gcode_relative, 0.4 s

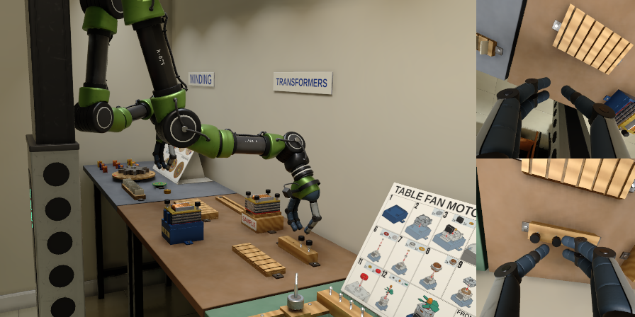R 528 -293 912, -2 4 -100, -30 95 4, 19, tips 0 -18 145, 12 18 146, -12 17 146. L 305 320 1001, -5 -1 -100, 35 -94 -1, 17, tips 0 17 146, 12 -16 147, -12 -16 147. Base. Camera -216 -1375 1340, 43 88 -17, 90 -44 2

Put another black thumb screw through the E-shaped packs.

T1 G91 G1 X1.2 Y0.0 Z-7.2 A0.0 B0.0 C0.0 S18.3
T2 G91 G1 X0.0 Y0.0 Z0.0 A0.0 B0.0 C0.0 S17.1
